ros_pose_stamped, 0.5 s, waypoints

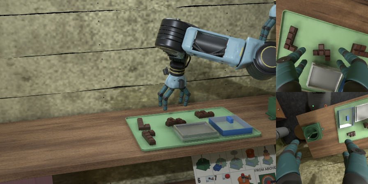R 485 50 343, 0 0 -100, 0 100 0, 112, tips 19 -66 131, 19 66 131, -19 66 131, -19 -66 131. L 460 474 92, 17 10 -98, 49 -87 -1, 82, tips 19 50 131, 19 -49 131, -19 -49 131, -19 49 131. Base. Camera -886 570 535, 96 3 -28, 2 -100 -4
right_pose: {position: {x: 0.4853, y: 0.0500, z: 0.3432}, orientation: {x: 0.000, y: -1.000, z: 0.001, w: 0.000}}
right_gripper: {position: 0.1117}
right_thumb: {thumb_x: 0.0186, thumb_y: -0.0659, thumb_z: 0.1311}
right_index: {index_x: 0.0186, index_y: 0.0657, index_z: 0.1312}
right_middle: {middle_x: -0.0186, middle_y: 0.0657, middle_z: 0.1312}
right_ring: {ring_x: -0.0186, ring_y: -0.0657, ring_z: 0.1312}
left_pose: {position: {x: 0.4605, y: 0.4735, z: 0.0925}, orientation: {x: -0.963, y: -0.249, z: -0.094, w: 0.029}}
left_gripper: {position: 0.0824}
left_thumb: {thumb_x: 0.0186, thumb_y: 0.0496, thumb_z: 0.1310}
left_index: {index_x: 0.0186, index_y: -0.0490, index_z: 0.1312}
left_middle: {middle_x: -0.0186, middle_y: -0.0490, middle_z: 0.1312}
left_ring: {ring_x: -0.0186, ring_y: 0.0490, ring_z: 0.1312}
base: {forward: 0.0000, left: 0.0000, turn_left: 0.000}

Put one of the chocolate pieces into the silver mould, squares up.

right_pose: {position: {x: 0.4850, y: 0.0499, z: 0.3432}, orientation: {x: 0.000, y: -1.000, z: 0.001, w: 0.001}}
right_thumb: {thumb_x: 0.0186, thumb_y: -0.0658, thumb_z: 0.1312}
left_pose: {position: {x: 0.4665, y: 0.4773, z: 0.0544}, orientation: {x: -0.958, y: -0.263, z: -0.106, w: 0.031}}
left_gripper: {position: 0.0827}
left_thumb: {thumb_x: 0.0186, thumb_y: 0.0498, thumb_z: 0.1310}
left_index: {index_x: 0.0186, index_y: -0.0492, index_z: 0.1312}
left_middle: {middle_x: -0.0186, middle_y: -0.0492, middle_z: 0.1312}
left_ring: {ring_x: -0.0186, ring_y: 0.0492, ring_z: 0.1312}
